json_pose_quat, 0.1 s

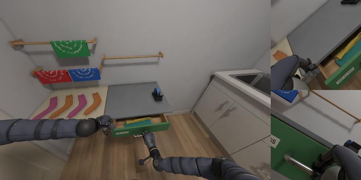R 475 -64 708, 65 27 -71, 72 10 69, 0, tips 15 42 123, 22 54 124, 5 50 122, -10 43 56, -22 41 51. L 430 169 907, -1 -8 -100, -100 4 1, 56, tips 15 -11 125, 23 -82 126, 6 -82 125, -10 -40 66, -21 -39 59. Base. Head 0 39. Camera 136 0 1456, 78 0 -63, 0 -100 0
{"right": {"position": [0.475, -0.064, 0.708], "rotation": [0.182, 0.583, 0.719, 0.332], "gripper": 0.000, "thumb": [0.015, 0.042, 0.123], "index": [0.022, 0.054, 0.124], "middle": [0.005, 0.050, 0.122], "ring": [-0.010, 0.043, 0.056], "little": [-0.022, 0.041, 0.051]}, "left": {"position": [0.430, 0.169, 0.907], "rotation": [0.030, 0.691, -0.722, 0.025], "gripper": 0.056, "thumb": [0.015, -0.011, 0.125], "index": [0.023, -0.082, 0.126], "middle": [0.006, -0.082, 0.125], "ring": [-0.010, -0.040, 0.066], "little": [-0.021, -0.039, 0.059]}, "base": [0.000, 0.000, 0.000], "head": [-0.001, 0.681]}

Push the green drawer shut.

{"right": {"position": [0.495, -0.062, 0.712], "rotation": [0.183, 0.584, 0.718, 0.332], "thumb": [0.017, 0.064, 0.113], "index": [0.021, 0.048, 0.122], "middle": [0.005, 0.046, 0.120], "ring": [-0.010, 0.044, 0.056]}, "left": {"position": [0.429, 0.169, 0.907], "thumb": [0.015, -0.011, 0.124], "index": [0.023, -0.083, 0.126], "middle": [0.006, -0.083, 0.125], "ring": [-0.010, -0.040, 0.065], "little": [-0.022, -0.039, 0.059]}}
